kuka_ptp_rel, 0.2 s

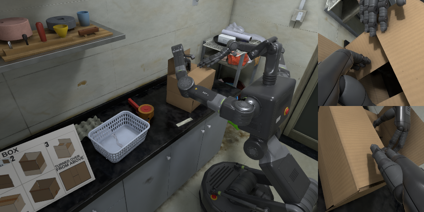R joints 118 62 -96 106 110 -54 -12, 514 -198 220, 7 10 -99, 59 80 12, 30, tips 56 104 74, 26 142 98, 3 155 100, -18 145 98, -40 123 85. L joints 99 7 -61 50 92 -81 -36, 625 -29 220, 0 0 -100, -20 98 0, 96, tips 17 8 123, 21 -105 125, 4 -107 125, -12 -107 122, -28 -105 102. Torso joints 182. Base. Camera -244 1065 934, 58 -56 -60, -68 -73 2

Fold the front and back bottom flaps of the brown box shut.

R: GRIP(14.9)
R: SET_index({index_x 1.6, index_y 0.1, index_z -0.1})
R: SET_middle({middle_x 0.9, middle_y -1.7, middle_z 1.9})
L: PTP_REL {A1 -0.01, A2 0.03, A3 0.01, A4 0.06, A5 0.00, A6 0.00, A7 0.02}
L: SET_thumb({thumb_x -1.3, thumb_y -0.8, thumb_z -0.5})
